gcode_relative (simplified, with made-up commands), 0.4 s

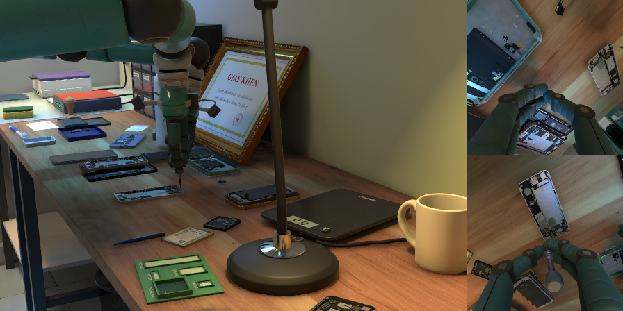R 510 -109 73, 0 0 -100, 44 90 0, 3, tips 0 -9 145, 12 9 146, -12 13 145. L 563 42 38, -28 -12 -95, -70 -65 29, 0, tips 0 6 145, 12 -4 146, -12 -3 146. Base. Camera 71 -1256 391, 43 87 -25, 90 -45 -2

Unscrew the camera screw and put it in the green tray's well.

T1 G91 G1 X0.5 Y1.2 Z0.4 A0.3 B-0.3 C-11.3 S0.0
T1 M100 (thumb) 0.0 -4.8 3.4
T1 M100 (index) 0.0 3.7 2.3
T1 M100 (middle) 0.0 3.4 2.9
